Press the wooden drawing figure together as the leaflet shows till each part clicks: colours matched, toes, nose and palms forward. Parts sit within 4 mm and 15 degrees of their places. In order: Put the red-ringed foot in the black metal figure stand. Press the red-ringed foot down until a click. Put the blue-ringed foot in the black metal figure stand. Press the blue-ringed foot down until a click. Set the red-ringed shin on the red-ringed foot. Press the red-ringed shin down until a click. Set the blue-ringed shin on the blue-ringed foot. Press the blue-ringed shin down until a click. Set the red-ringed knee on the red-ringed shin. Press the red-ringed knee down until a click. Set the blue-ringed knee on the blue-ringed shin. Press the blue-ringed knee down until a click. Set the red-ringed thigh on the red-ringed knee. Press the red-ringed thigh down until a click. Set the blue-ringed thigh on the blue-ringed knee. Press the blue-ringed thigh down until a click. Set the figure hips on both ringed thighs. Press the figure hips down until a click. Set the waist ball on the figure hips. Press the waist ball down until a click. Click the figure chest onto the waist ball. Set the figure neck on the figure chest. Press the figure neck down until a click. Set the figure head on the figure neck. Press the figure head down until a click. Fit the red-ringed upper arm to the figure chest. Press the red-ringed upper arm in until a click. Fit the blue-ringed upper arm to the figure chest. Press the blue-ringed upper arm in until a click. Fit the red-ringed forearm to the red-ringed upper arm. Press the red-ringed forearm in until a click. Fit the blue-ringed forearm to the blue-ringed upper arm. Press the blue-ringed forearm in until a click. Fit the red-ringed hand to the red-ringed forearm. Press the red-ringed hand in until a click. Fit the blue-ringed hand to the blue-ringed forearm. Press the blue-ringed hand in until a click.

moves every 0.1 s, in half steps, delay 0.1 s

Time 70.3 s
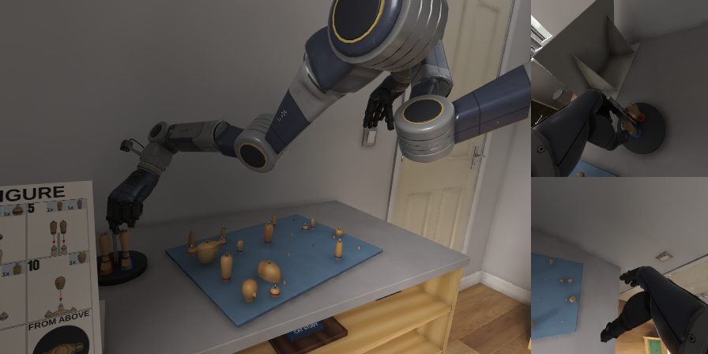C513 R579503458500600499481501598096t515488623i521606624m504606625r487607622l472604602e570501378 L416567412487599505533500595014t515474624i516432626m506456571r490459564l478461558e499512392

Lt500496500i499504500m500500503r500501502
L502500496t500495500i500505500r500500502
Lt500495500i500506500
Lt500496500i501506500l501500500
Lt500498500i500503500
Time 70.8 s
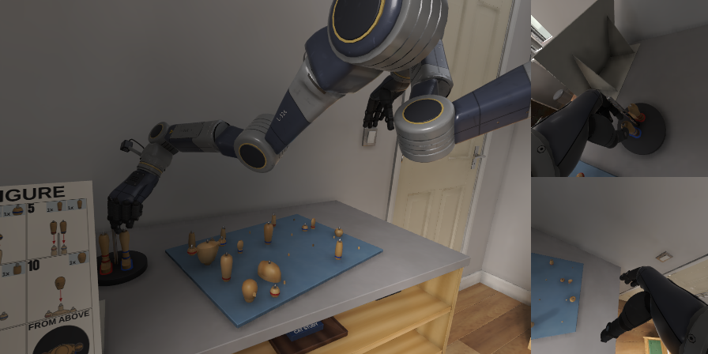C513 R579503458500600499481501598096t515488623i521606624m504606625r487607622l472604602e570501378 L416567412487599505533500594006t515468624i515439626m506456574r490460566l478461560e499512392

Lt500496499i501505499m500500499r500500499l501500499
Lt500498500i500501500m500500501r501500500l500500499
Lt500497499i500504499m500501500r500500499
Lt500494498i501507498m500500498r500500498l500500498
L503498498t500500501i500499500m499500500r500500501l500500501
L503500498t500500501i500501501m500500501r500500501
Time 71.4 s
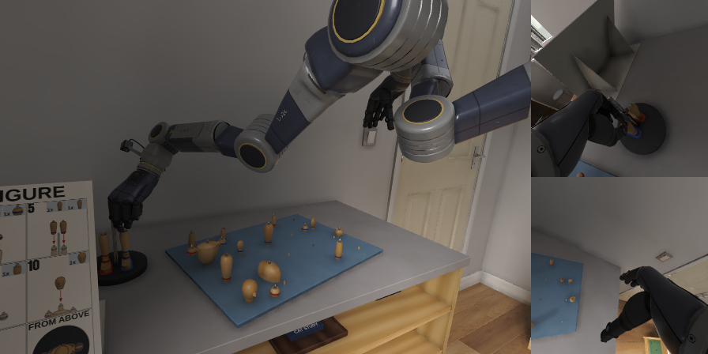C513 R579503458500600499481501598096t515488623i521606624m504606625r487607622l472604602e570501378 L416567412487599505533500594000t515463623i516445624m506456573r490460565l479461558e499512392

L503502498t500501500i500499500m500500501l500500501
L502504499t501494498i501507498m500500498r500500498l500500499
L502506499t501491497i502510497m500500497r500500497l501500497
L502508499t501490497m500500497r500500497
L503518498t501490497i502509497m500500497r500500497l501499497
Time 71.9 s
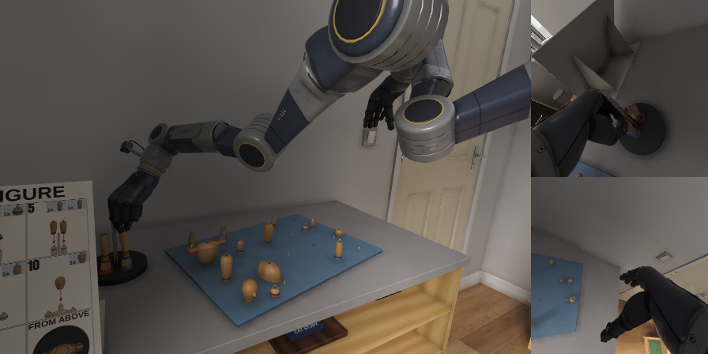C513 R579503458500600499481500598096t515488623i521606624m504606625r487607622l472604602e570501378 L416568412486599505533500595000t515463624i517446625m506456572r490460564l479461558e498511392

L503526498m500500497r500500497
L504526500i501509497m500500497r500500497l500500498
Lm500500497r500500497l500500498
hold
Lm500500497r500499497l500499498
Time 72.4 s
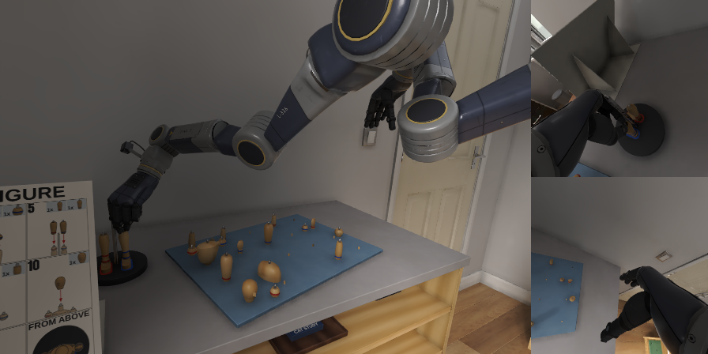C513 R580503458500600500481500598096t515488623i521606624m504606625r487607622l472604602e570501378 L416568412485599505532501595000t516463624i517447625m506456567r490460559l479460554e497511392

L506524498t501492498i501506498r500499498
L506512498t500497499i500502499m500500501r500500501l501500500
L507500500t500501500i500499500l500501501e509500506
L506494498t500502500i500498500e510498508
L506486498t500503500i500498500
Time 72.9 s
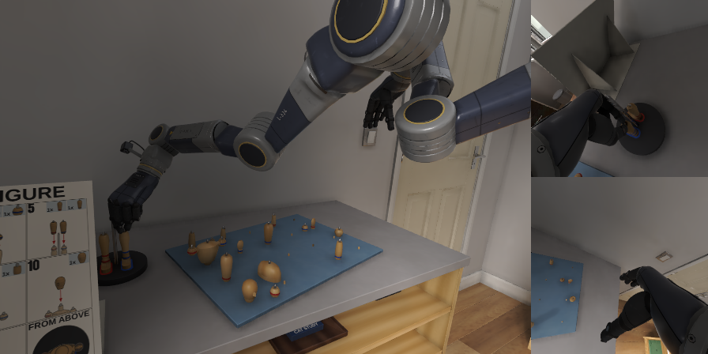C513 R579503458500600499481501598096t515488623i521606624m504606625r487607622l472604602e570501378 L416568412487599505533500594000t515464624i517445625m506456567r491460559l479460553e498511393

L516474495
L529468489t501500500i500498500l500500501
L544474487500504500500t500500501i499496500m500500502r500500502l500500502
L554484485499510498500t500504500i499493500r500500504
L565492483497516495500t499511500i498487500m500500502
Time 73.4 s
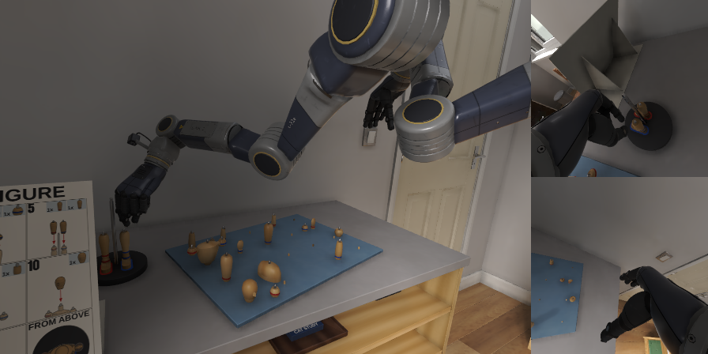C513 R579503458500600499481501598096t515488623i521606624m504606625r487607622l472604602e570501378 L423562410487599505535500594001t516466624i517442625m506456568r491460561l478461555e506516393

L574494482494520494500m500500502r499499503l501500502
L584498482494526494500m500500502r500500502
L591502480494530494500m500500502r500500502
L595506478492532495500m500500502l500500502
L596508479491534494500m500500502r500500501
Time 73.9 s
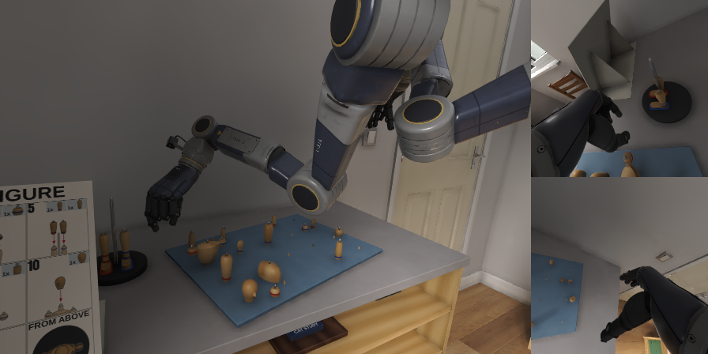C513 R579503458500600499481501598096t515488623i521606624m504606625r487607622l472604602e570501378 L448562404493600502559503580018t515476624i515430625m506456572r490459565l479461558e529533380

L594510481491534494500m500500502l500500502
L591512480490534495500m500500502r500500501
L591514480490534495500
L593516482490534495500
L594518481490534495500
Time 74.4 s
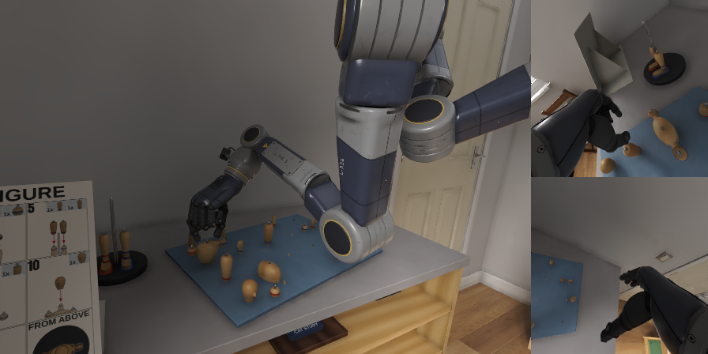C513 R579503458500600499481501598096t515488623i521606624m504606625r487607622l472604602e570501378 L474566399497600494583506556018t515477624i515430625m506457574r490459566l479461559e538543354

L596520479491534496500
L591520480491530496500
L586522479492526498500
L577524480492524498500
L565524480494520499500
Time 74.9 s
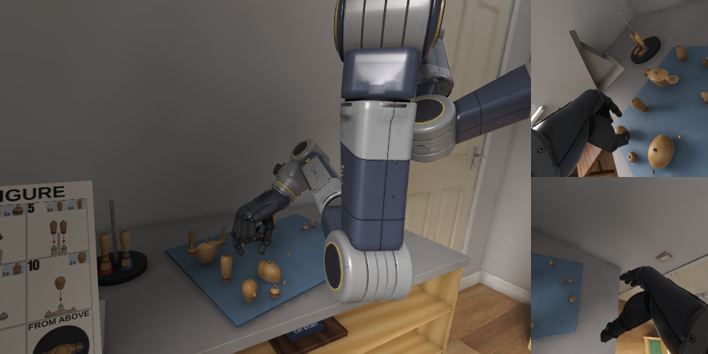C513 R579503458500600499481501598096t515488623i521606624m504606625r487607622l472604602e570501378 L497572393495599487595509529018t515477624i515430625m506457574r490459566l479461560e531544332

L553522478496514498500e486494466
L542522476496508498500e496494472
L528522477497504499500
L520520483
L511512491
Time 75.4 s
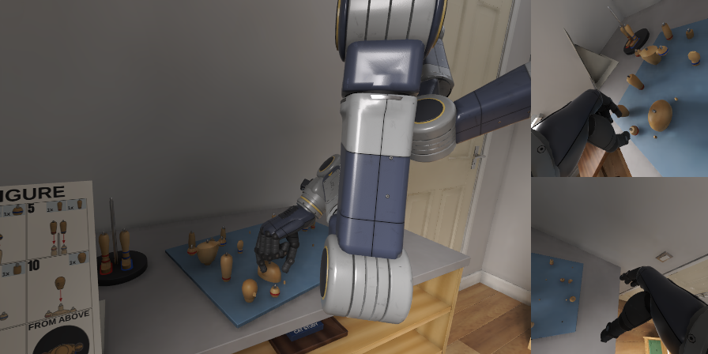C513 R579503458500600499481501598096t515488623i521606624m504606625r487607622l472604602e570501378 L507578387494599485597509521018t515477624i515430625m506457574r490459566l479461560e528543324

L505504497
hold
L502498499
L501500497
L501516497
L500534496
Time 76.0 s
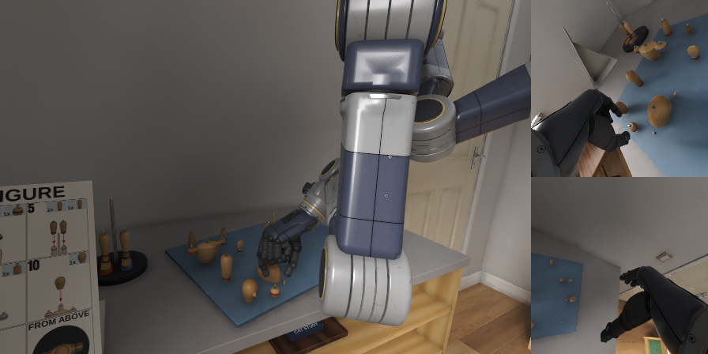C513 R579503458500600499481501598096t515488623i521606624m504606625r487607622l472604602e570501378 L508579387495599485597509521018t515477624i515430625m506457574r490459566l479461560e528542324

L500540496
L501536497
L501526497
L501516497
hold
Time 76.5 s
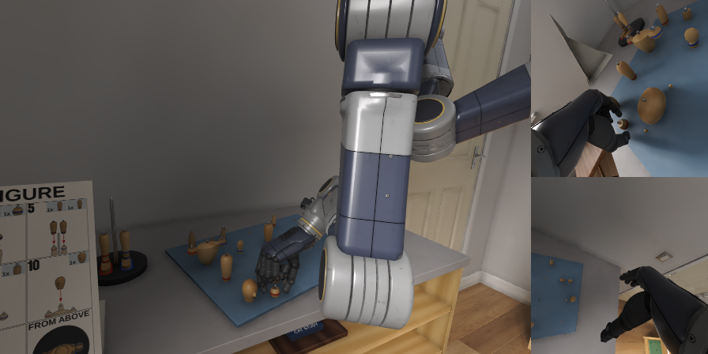C513 R579503458500600499481501598096t515488623i521606624m504606625r487607622l472604602e570501378 L507589387495599484597509521018t515477624i515430625m506457574r490459566l479461560e528542322

hold
Lt501497500i500503500
Li500504500
hold
L501502497t501496500i500504500
Li500504500
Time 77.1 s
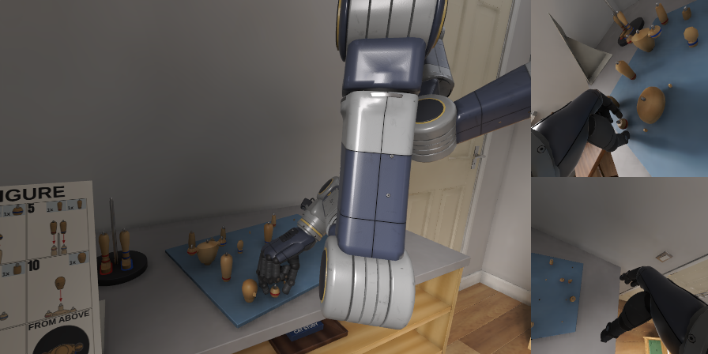C513 R580503458500600499481501598096t515488623i521606624m504606625r487607622l472604602e570501378 L507589387495599485597508521015t514475624i515433625m506457574r490459566l479461560e528542322

Li500504500
Lt501495500i500504500
Li500504500
Lt500495500i500504500
Lt501493500i501504500
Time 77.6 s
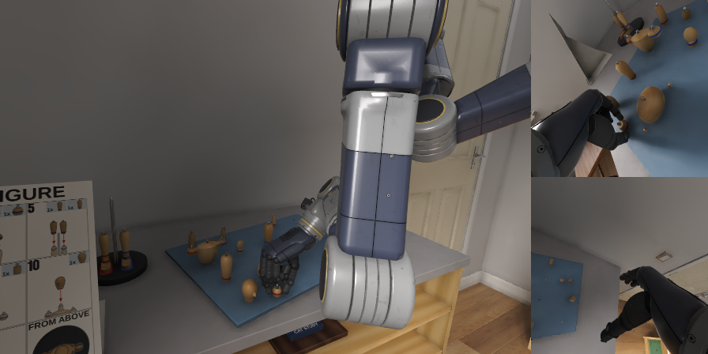C513 R580503458500600499481501598096t515488623i521606624m504606625r487607622l472604602e570501378 L508589387495599485597508521011t514474625i515439625m506456574r490459566l479461560e528542322

Li501505500
Lt501495499i500502500
Lt501491498i500505498m500500499r500500499l500500499
Lt502487496i502509496m500500497r500500497l500500497
Lt502485496i502510496l501500497
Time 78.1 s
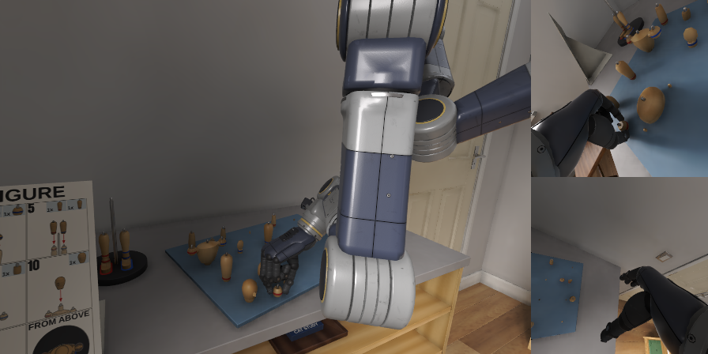C513 R580503458500600499481501598096t515488623i521606624m504606625r487607622l472604602e570501378 L508589387495599485597508521009t514473625i516442625m506456573r490459565l479461558e528542322

Lt502485496i502510497m500500497r500500497
Li501510497m500500497r500500497l501499498
Lm500500497l500500498
Lm500500497r500500497l500500498
L500500496t502487497i501509497m500500497r500500497l500500498
L498488497t502489498i501507498m500500497l500499498
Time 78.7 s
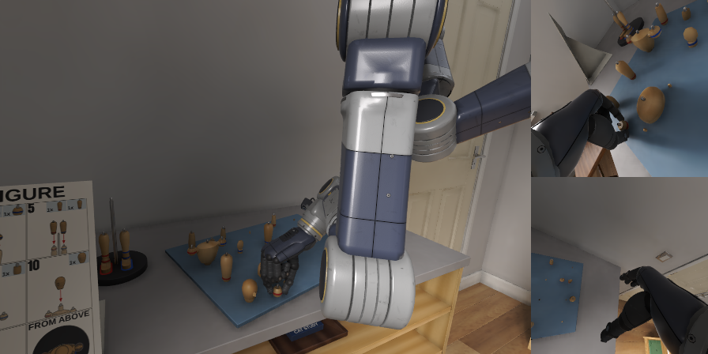C513 R580503458500600499481501598096t515488623i521606624m504606625r487607622l472604602e570501378 L508589387495599485597508521008t514472625i516442625m507456568r490460561l479460555e528542322

L497472499t502491498i501506498m500500497r499499498l500499498
L496460505t502492498i501505498m500499498
L491452513t501493498m500499500r500498500l500499500
L482448521t500494499i500505499m500500501r500499501l500500501
L469446526t500495499m500501502l500500502
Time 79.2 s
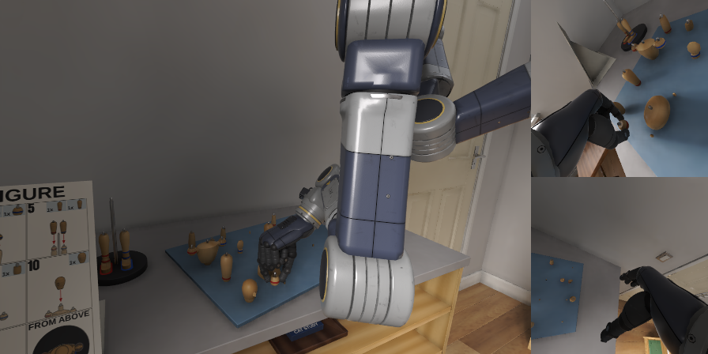C513 R579503458500600499481501598096t515488623i521606624m504606625r487607622l472604602e570501378 L505579389495599485597508521009t515472624i516440625m507455565r490458558l479459552e529543326

L455446533m500501502r500501502
L444446538i501505499m500500502l501501502
L431450541501502502500m500500502
L421454540501504502500r500500501
L412458537501510502500t500496499
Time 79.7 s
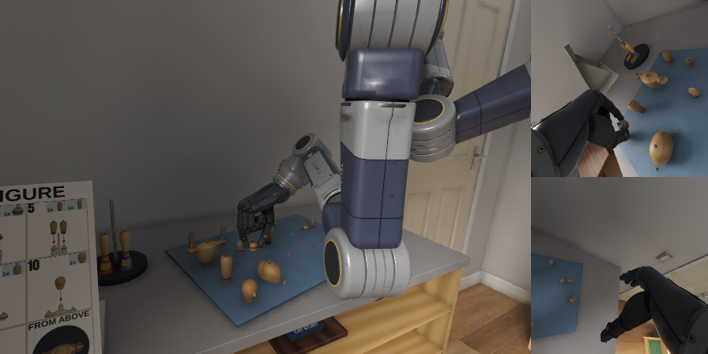C513 R579503458500600499481501598096t515488623i521606624m504606625r487607622l472604602e570501378 L492566398495599485598508520008t515472625i516440626m507456568r490459560l479460555e534544339

L406464531501516502500m500500501
L401470520501522502500
L398474508503528501500r500500501l500500501
L396480497503532501500
L396486490503534501500
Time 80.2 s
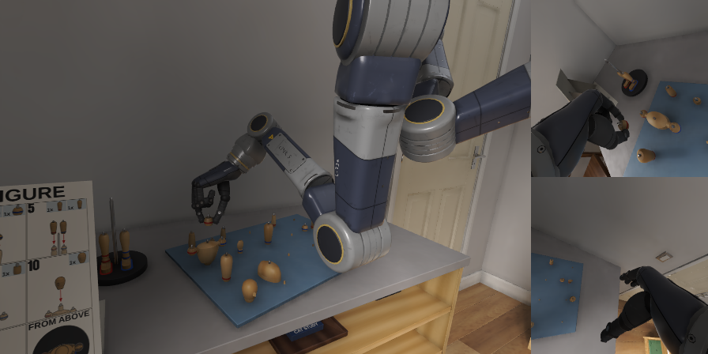C513 R579503458500600499481501598096t515488623i521606624m504606625r487607622l472604602e570501378 L462556406493599486600507501009t515472625i516440626m507456569r490459562l479460556e533543357

L397492483503534501500
L396496478503536501500
L398500477503538501500
L400504476503536501500
L405508477503532501500
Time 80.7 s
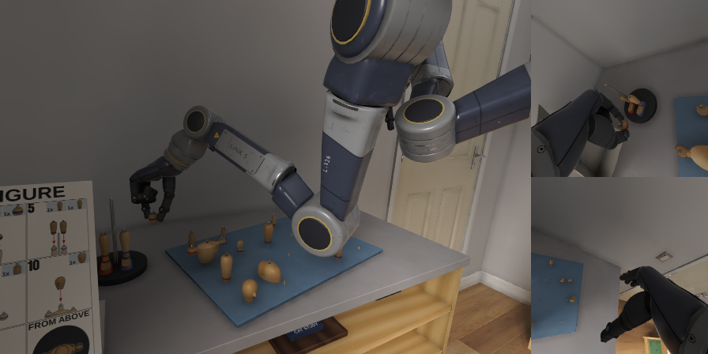C513 R579503458500600499481501598096t515488623i521606624m504606625r487607622l472604602e570501378 L432555401491599490594505467009t515472625i516440626m507456569r490459562l479460556e521539366

L413510486504528502500
L423512499501524502500
L435512510501520502500
L454514524501512502500
L472514534501506502500
